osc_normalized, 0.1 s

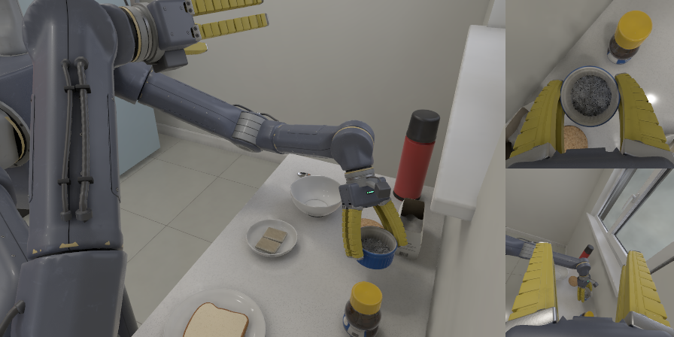R 457 -84 560, 57 81 -11, 78 -49 40, 110. L 746 -56 90, 26 -55 -79, -91 -42 -1, 83. Camera 570 -668 687, -12 83 -54, 99 13 -2

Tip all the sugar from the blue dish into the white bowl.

[0.000, 0.000, 0.000, 0.000, 0.000, 0.000, -1.00, -0.070, 0.102, 0.035, 0.000, 0.003, 0.117, -0.33]
